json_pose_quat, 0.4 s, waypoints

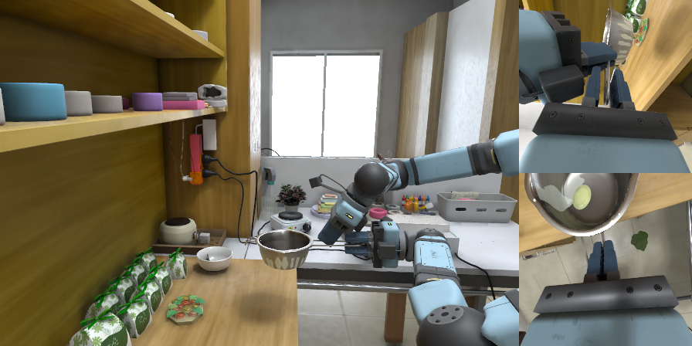R 583 -144 210, 54 -2 -84, -3 -100 0, 3. L 530 -130 206, 100 0 -3, -3 0 -100, 18. Camera 596 695 535, 17 -96 -20, -98 -18 0
{"right": {"position": [0.583, -0.144, 0.210], "rotation": [0.005, 0.959, -0.013, 0.281], "gripper": 0.003}, "left": {"position": [0.530, -0.130, 0.206], "rotation": [0.492, -0.509, 0.508, -0.491], "gripper": 0.018}}

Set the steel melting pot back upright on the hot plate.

{"right": {"position": [0.583, -0.144, 0.211], "rotation": [0.005, 0.959, -0.013, 0.284], "gripper": 0.000}, "left": {"position": [0.524, -0.130, 0.206]}}
